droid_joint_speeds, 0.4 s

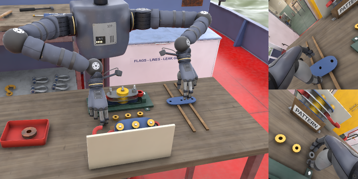R joints 102 37 -117 117 -130 69 -81, 527 -128 18, 0 0 -100, 99 -11 0, 35, tips 15 22 125, 24 72 125, 6 71 125, -10 41 66, -22 39 59. L joints 96 71 -101 125 57 -60 57, 498 269 62, 2 0 -100, -99 11 -2, 75, tips 15 -1 124, 24 -92 125, 7 -92 125, -10 -40 66, -21 -39 60. Torso joints 639. Base. Camera 1387 -341 734, -78 32 -54, 35 93 4

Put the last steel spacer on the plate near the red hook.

[0.00, 0.00, 0.00, 0.00, 0.00, 0.00, 0.00, 0.77, 0.000, 0.015, 0.001, 0.000, -0.012, 0.001, 0.000, -0.012, 0.000, 0.000, 0.000, 0.000, 0.000, 0.000, 0.000, 0.00, 0.00, 0.00, 0.00, 0.00, 0.00, 0.00, 0.21, 0.000, 0.000, 0.000, 0.000, 0.000, 0.000, 0.000, 0.000, 0.000, 0.000, 0.000, 0.000, 0.000, 0.000, 0.000, 0.000, 0.000, 0.000, 0.000]
